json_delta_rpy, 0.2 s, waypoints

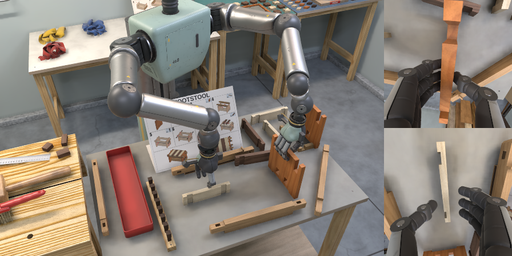R 472 -207 960, -7 3 -100, -92 39 7, 37, tips 0 -28 145, 23 27 147, 0 27 146, -23 27 147. L 631 80 1019, -2 -8 -100, 34 94 -8, 12, tips 0 15 144, 23 -15 146, 0 -15 146, -23 -14 146. Base. Camera 1126 -832 1995, -58 49 -65, 67 74 -3

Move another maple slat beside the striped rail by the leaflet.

{"right": {"position": {"x": 3.0, "y": -2.1, "z": -10.8}, "rotation": {"roll": -0.2, "pitch": -0.2, "yaw": 0.0}, "thumb": {"thumb_x": 0.0, "thumb_y": -0.1, "thumb_z": -0.1}, "index": {"index_x": 0.0, "index_y": 0.1, "index_z": -0.1}, "middle": {"middle_x": 0.0, "middle_y": 0.1, "middle_z": -0.1}, "ring": {"ring_x": 0.0, "ring_y": -0.3, "ring_z": -0.1}}, "left": {"position": {"x": 0.0, "y": 0.4, "z": -4.4}, "rotation": {"roll": -0.1, "pitch": 0.1, "yaw": 0.0}, "grip": 0.00, "thumb": {"thumb_x": 0.0, "thumb_y": -23.8, "thumb_z": -12.8}, "index": {"index_x": 0.0, "index_y": 13.9, "index_z": -5.0}, "middle": {"middle_x": 0.0, "middle_y": 14.9, "middle_z": -6.0}, "ring": {"ring_x": 0.0, "ring_y": 14.9, "ring_z": -6.0}}, "base": {"forward": 0.1, "left": 0.0, "turn_left": 0.0}}
